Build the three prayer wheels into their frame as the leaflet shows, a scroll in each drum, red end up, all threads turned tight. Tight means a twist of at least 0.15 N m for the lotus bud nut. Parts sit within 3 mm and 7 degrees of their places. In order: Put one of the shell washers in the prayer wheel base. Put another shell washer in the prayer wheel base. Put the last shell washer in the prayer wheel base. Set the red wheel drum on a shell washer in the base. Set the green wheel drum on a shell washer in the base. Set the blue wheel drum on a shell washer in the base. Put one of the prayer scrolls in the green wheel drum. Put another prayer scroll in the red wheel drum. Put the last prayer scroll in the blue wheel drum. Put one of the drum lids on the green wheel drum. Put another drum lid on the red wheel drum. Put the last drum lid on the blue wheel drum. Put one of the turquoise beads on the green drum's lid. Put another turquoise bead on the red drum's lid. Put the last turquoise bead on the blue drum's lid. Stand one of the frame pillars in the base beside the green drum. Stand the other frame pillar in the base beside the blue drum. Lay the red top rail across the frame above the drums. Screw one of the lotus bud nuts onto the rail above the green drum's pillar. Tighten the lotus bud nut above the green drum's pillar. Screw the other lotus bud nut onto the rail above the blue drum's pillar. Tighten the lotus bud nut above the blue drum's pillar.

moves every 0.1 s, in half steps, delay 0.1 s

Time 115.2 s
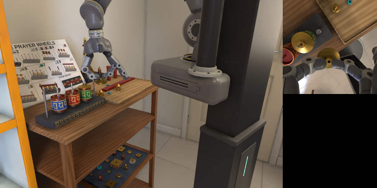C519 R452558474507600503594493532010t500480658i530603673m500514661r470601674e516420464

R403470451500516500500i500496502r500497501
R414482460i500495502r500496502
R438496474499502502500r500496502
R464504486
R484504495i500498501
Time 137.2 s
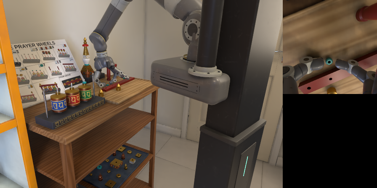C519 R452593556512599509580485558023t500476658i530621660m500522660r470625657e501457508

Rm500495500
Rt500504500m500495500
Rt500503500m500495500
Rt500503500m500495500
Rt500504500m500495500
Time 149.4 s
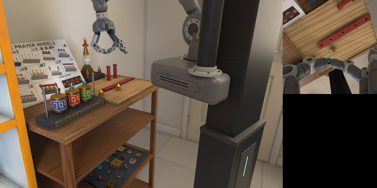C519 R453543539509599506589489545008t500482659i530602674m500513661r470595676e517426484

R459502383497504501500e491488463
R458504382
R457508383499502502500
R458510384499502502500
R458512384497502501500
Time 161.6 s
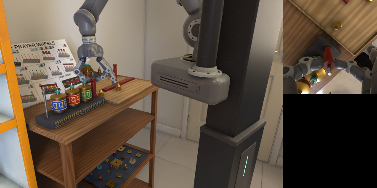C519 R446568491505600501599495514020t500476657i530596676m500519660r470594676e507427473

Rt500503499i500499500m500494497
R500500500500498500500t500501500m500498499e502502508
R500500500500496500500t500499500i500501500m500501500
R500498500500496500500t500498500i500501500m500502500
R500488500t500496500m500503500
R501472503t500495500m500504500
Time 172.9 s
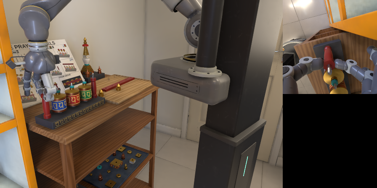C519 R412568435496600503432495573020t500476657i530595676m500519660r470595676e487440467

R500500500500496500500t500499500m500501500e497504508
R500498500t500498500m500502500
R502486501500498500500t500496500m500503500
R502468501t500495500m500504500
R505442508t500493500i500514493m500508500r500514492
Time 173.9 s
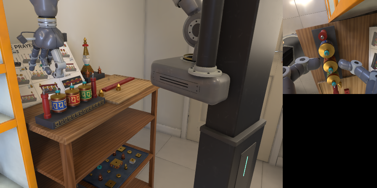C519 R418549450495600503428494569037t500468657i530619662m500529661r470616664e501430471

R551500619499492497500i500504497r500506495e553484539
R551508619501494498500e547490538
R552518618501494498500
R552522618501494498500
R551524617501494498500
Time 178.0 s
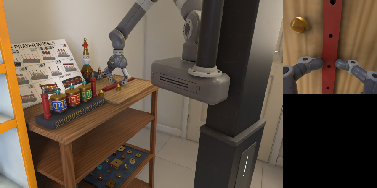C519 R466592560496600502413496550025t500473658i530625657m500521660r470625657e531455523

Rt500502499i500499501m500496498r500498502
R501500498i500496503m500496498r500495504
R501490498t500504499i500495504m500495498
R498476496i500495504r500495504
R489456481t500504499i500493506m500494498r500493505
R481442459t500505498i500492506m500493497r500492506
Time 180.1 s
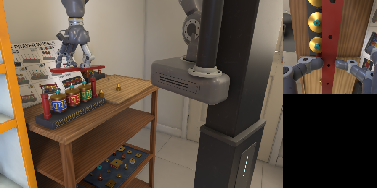C519 R428549479496600503414496550023t500474658i530596676m500520661r470596676e513427482

R461502417e459514485
R475512448
R488518475
R495512492
hold
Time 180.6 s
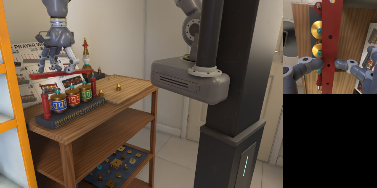C519 R420551463497600502413496550023t500474658i530596676m500520661r470596676e505431480

R502498501
hold
hold
R500500500
R504500498501500498500
R509500494506502494500
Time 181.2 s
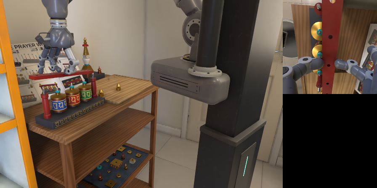C519 R420551463496600502413496550023t500474658i530596676m500520661r470596676e505430480

R515500491511502490500
R520502487514500490500
R521506485511500490500
R519512489507500493500
R513514494
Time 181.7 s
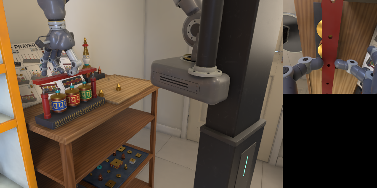C519 R425552461504599511414498550023t500474658i530596676m500521661r470596676e503430475

hold
hold
hold
R500502500
R500506500
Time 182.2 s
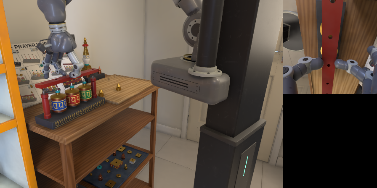C519 R427554460505599512414498550023t500474658i530596676m500521661r470596676e502430474

R500508500
R500508500
R500508500
R502510501
R502510501
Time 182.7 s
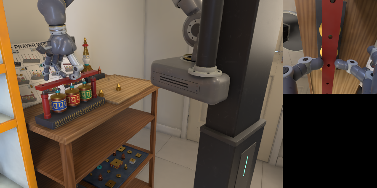C519 R427557460505599512414498550023t500474658i530596676m500521661r470596676e501431474

R500510500
R500510500
R500510500
R501508498
R501508498
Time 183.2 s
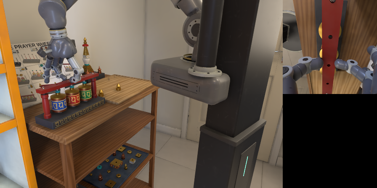C519 R427559460505599512414499550023t500474658i530596676m500521661r470596676e499432475

R500508500
R500506500
R500504500
hold
hold
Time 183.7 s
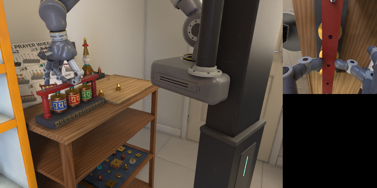C519 R427561460505599512414498550023t500474658i530596676m500521661r470596676e498433475

R500500500
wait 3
R500502500t500505497m500492496
R500502500500498500500t500501500m500498500
R502502501500496500500t500499500m500501500
R502500501500496500500t500497500m500503500
R500490500t500496500m500504500
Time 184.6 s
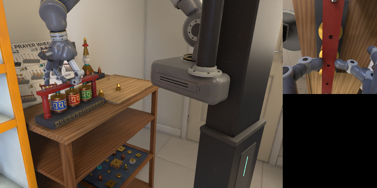C519 R427561460505599512413498548025t500473658i530596676m500521661r470596676e499433475

R502476501t500493500i500505498m500508500r500505497
R506458509500498500500t500496500i500515492r500517491
R511450517500496500500i500517490m500505499r500519489
R510460521t500500499i500516490m500502499r500518489
R510478518500498500500t500501500i500515489r500511492
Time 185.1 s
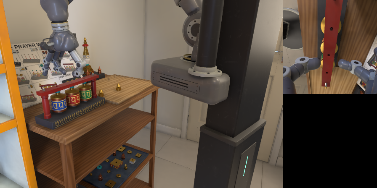C519 R428552462504599512412498547038t500468658i530610668m500529660r470612667e504429474

R505492510498498499500t500501500i500512491r500510492
Rr500507494
R502500501500500500500i500504497
hold
hold
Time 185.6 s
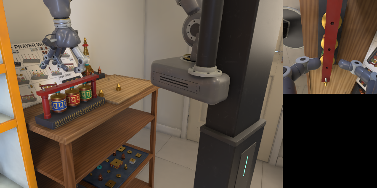C519 R429550464504599512411498546037t500469658i530624658m500529660r470624658e507427474

Ri500501499
Rt500493507m500507507
Rt500475518m500526517
R500500500t500452520m500547519r500501499
Rt500450512m500551510
Rt500465502
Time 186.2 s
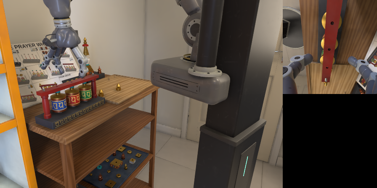C519 R429550464504599512411498546123t500428679i530623658m500574680r470624658e507427474

Rt500481497m500517498
Rt500490497
hold
Rt500502499m500496500
R503502507500498500500t500511500m500488500
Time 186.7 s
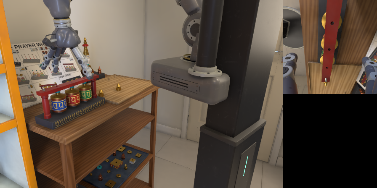C519 R429550464504599512411498546152t500409676i530623658m500590678r470623658e507427474

R509506515500494500500t500511500m500489500
R516510530499490502500t500510499m500490499
R525514542499486502500t500508499m500489499
R534520558497482501500t500507500m500489500
R539526568496478502500t500506500m500488500
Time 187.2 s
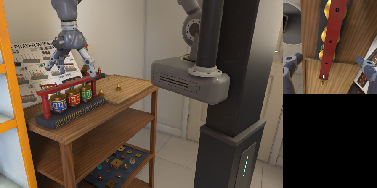C519 R434554474502599511406498535123t500424676i530623658m500571678r470623658e512426478

R542528575496476502500t500506500m500487500e538500541
R543528576496476502500t500507500m500488500
R543528576496474502500t500508499m500488500
R542528578497474501500t500508499m500488500
R542528578497476501500t500509500m500488500
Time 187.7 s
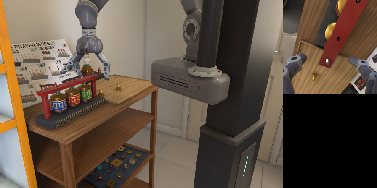C519 R445561493498600508401497514099t500433676i530623658m500555678r470623658e520426487

R542528578496476502500t500509500m500488500
R543528576497476501500t500510500m500488500
R543528576497476501500t500510500m500488500
R541528577497474501500t500510500m500488500e540526552
R543528576496474499500t500511500m500490500
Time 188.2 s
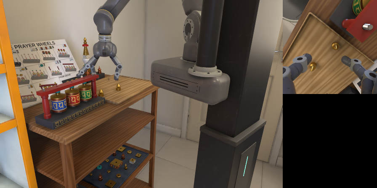C519 R458570516495600503401496487065t500447676i530623658m500535678r470623658e531432502

R543528576496476499500t500512500m500495500
R540526571497478501500t500512500m500497500
R533522560497482501500t500512500
R526518548498484499500t500512500
R519512534500488500500t500501499i500501499m500496499r500501499
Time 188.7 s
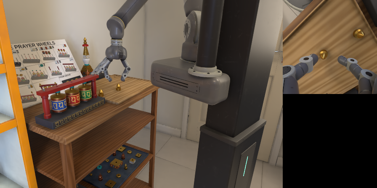C519 R467576533495600498405495469045t500461676i530623658m500529678r470623658e539439512

R511506519500494500500t500504499i500499501m500491498r500499501
R505502508t500501500i500502498m500499500r500502498
R501500503t500506499i500501499m500496499r500501499
Rt500502500i500502498m500505501r500502498
Rm500501500
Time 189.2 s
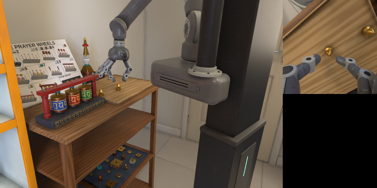C519 R469577537495600498407495465035t500467675i530622660m500525677r470622660e542441515

R500502500t500502501i500504497m500504501r500503497
R500512500
R500524500i500502498r500504496
R500534500t500501500i500501499
R500538500
R500530500
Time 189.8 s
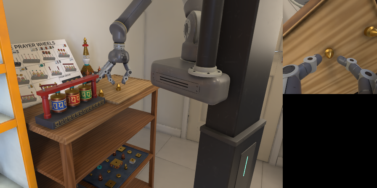C519 R469583537495600498407495465035t500469676i530625657m500528678r470622660e539445518

R500518500
R500508500
R500502500
hold
hold
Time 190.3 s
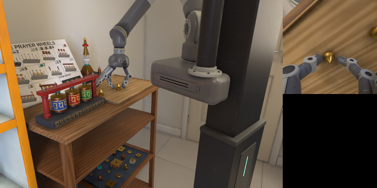C519 R469587537495600498407495465035t500469676i530625657m500528678r470622660e538446519

Rt500505500m500496500r500503497
hold
Rt500505500m500495500
Rt500505500m500495500
Rt500505500m500496500
Rt500505500m500495500
Rt500505500m500495500
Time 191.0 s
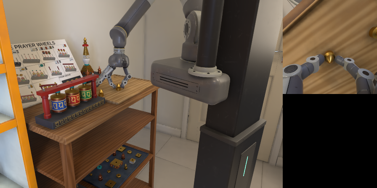C519 R469587537495600498407495465022t500476676i530625657m500521678r470621660e538446519

Rt500500499m500495500
Rt500503499i500499501m500497499r500503497
Rt500506497i500494505m500491496r500500499
Rt500510496i500493506m500487494r500496503
Rt500510497i500492506r500494505
R500492500t500510497i500492506m500487495r500494504
R500482500i500492506r500496503
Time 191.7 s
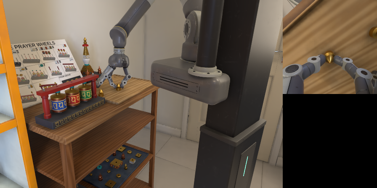C519 R469587537495600498407495465016t500479675i530617663m500518677r470613667e538446518

R499460497500498500500i500492505r500497502e517482489
R497436493500494500500i500492505r500495503e526470479
R492418483500484500500i500492505r500497502e525462469
R484410470500470500500i500492505r500497502
R477412459500458500500i500492505r500496502
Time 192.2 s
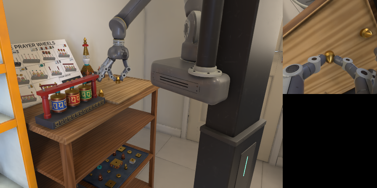C519 R468571534495600498410495456016t500479675i530605671m500518678r470607670e544437511

R473424449498450499500i500493504r500498501
R471438445498446499500r500498501
R469448442498442499500r500497502
R468456439498440499500
R467462440500440500500
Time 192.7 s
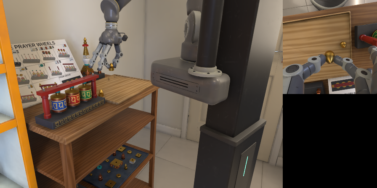C519 R460552520497600496443495418016t500479675i530597676m500518678r470603673e544431505

R466466439500438500500i500499500r500500499e487502501
R467470438498438499500
R467476438498438499500i500499500r500500499
R468480436500438500500i500498500r500496502
R468482439500442500500r500494503
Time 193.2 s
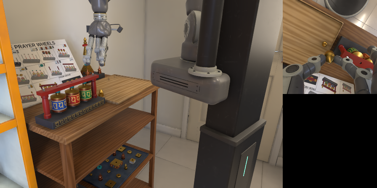C519 R452545504500600495493495400016t500479675i530596676m500518678r470602673e541432504

R473486446498448499500
R479492460500458500500
R486496474500474500500
R493496486499488502500
R496498495499496502500
